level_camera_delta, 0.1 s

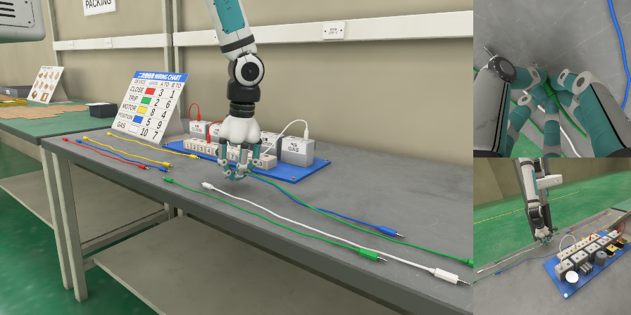R 3 261 724, -7 100 5, 78 8 -62, 13, tips 0 -24 144, 11 -5 146, 7 8 145, -6 8 145, -11 -4 147. Camera 302, 0 29 96, 100 -2 0

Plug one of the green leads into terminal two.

R500478500500500500487t500513493i476509482m485481483r514481483l527510480
